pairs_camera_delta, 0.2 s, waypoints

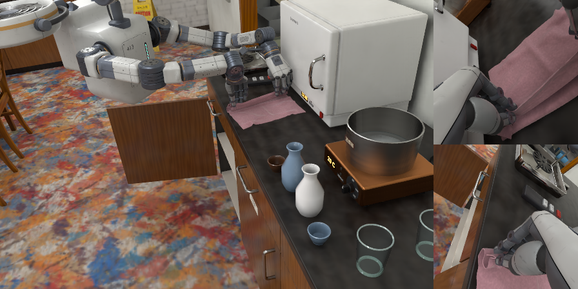R 64 -158 1426, 11 83 54, 4 -55 83, 0, tips 15 40 126, 24 51 126, 3 48 126, -13 48 122, -28 49 109. L 238 -202 1470, 18 81 56, -33 -48 81, 0, tips 14 -38 125, 23 -49 125, 4 -49 125, -13 -47 122, -28 -49 109. Camera 1494, -10 -83 -55

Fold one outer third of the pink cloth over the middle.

R: position x=+0 y=+8 z=+3 rotation rx=+0.0 ry=-0.1 rz=+0.1 grip=+1 thumb thumb_x=+2 thumb_y=+25 thumb_z=-10 index index_x=-4 index_y=-12 index_z=-5 middle middle_x=+2 middle_y=-7 middle_z=-3 ring ring_x=+0 ring_y=-1 ring_z=-1 little little_x=+0 little_y=+0 little_z=+0 | L: position x=+1 y=+4 z=+3 rotation rx=-0.1 ry=-0.4 rz=-0.3 thumb thumb_x=+3 thumb_y=-23 thumb_z=-9 index index_x=-3 index_y=+11 index_z=-5 middle middle_x=+0 middle_y=+4 middle_z=-2 ring ring_x=+0 ring_y=-1 ring_z=+0 little little_x=+0 little_y=-1 little_z=+0
